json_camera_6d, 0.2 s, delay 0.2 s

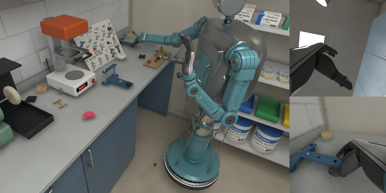R -102 -480 1909, -67 35 65, 43 -52 74, 29, tips 15 16 124, 15 78 125, 6 44 75. L 119 -210 884, -82 -42 -39, -56 74 37, 96, tips 15 12 123, 21 -106 124, 4 -106 125. Base. Camera 1703, 6 -80 -60
{"right": {"position": [-0.102, -0.480, 1.909], "rotation": [-0.599, -0.775, -0.200, 0.431, -0.523, 0.736], "gripper": 0.029, "thumb": [0.015, 0.016, 0.124], "index": [0.015, 0.078, 0.125], "middle": [0.006, 0.044, 0.075]}, "left": {"position": [0.119, -0.210, 0.884], "rotation": [-0.134, -0.516, 0.846, -0.559, 0.744, 0.366], "gripper": 0.096, "thumb": [0.015, 0.012, 0.123], "index": [0.021, -0.106, 0.124], "middle": [0.004, -0.106, 0.125]}, "base": [0.000, 0.000, 0.000]}

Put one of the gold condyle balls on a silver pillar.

{"right": {"position": [-0.102, -0.480, 1.909], "rotation": [-0.597, -0.778, -0.196, 0.438, -0.520, 0.733], "gripper": 0.003, "thumb": [0.016, 0.028, 0.123], "index": [0.016, 0.064, 0.124], "middle": [0.006, 0.043, 0.073]}, "left": {"position": [0.119, -0.210, 0.884], "rotation": [-0.134, -0.516, 0.846, -0.559, 0.744, 0.366], "gripper": 0.096, "thumb": [0.015, 0.012, 0.123], "index": [0.021, -0.106, 0.124], "middle": [0.004, -0.106, 0.125]}, "base": [0.000, 0.000, 0.000]}
